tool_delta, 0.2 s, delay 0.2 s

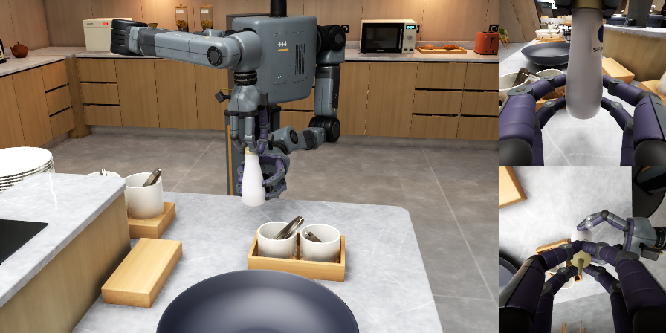R -1 412 1212, 7 100 3, 42 -5 90, 0, tips 24 -8 174, 22 7 172, -22 9 175, -22 -12 174. L 6 533 1221, -38 23 -90, -92 1 39, 50, tips 22 37 175, 22 -33 174, -22 -36 174, -22 39 176. Camera 666, -1 36 93, 100 2 0

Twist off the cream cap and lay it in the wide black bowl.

R500499499496499409500t490499501i499491496m500495498r500513494 L500500500499501500485t500473491i500533488m500539486r500457484
